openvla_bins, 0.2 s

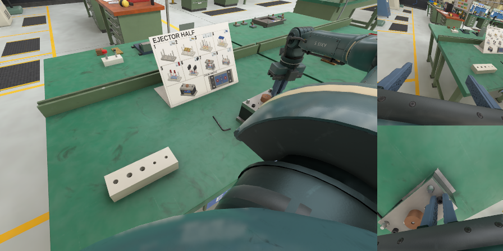R 359 -135 694, 0 71 71, 99 -10 10, 12. L -450 297 34, -19 -43 88, 98 -14 14, 110. Base. Head -46 45. Camera 499, 0 -71 -71

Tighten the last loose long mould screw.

128 128 129 129 188 189 16 128 128 128 128 128 128 255 128 128 128 128 128
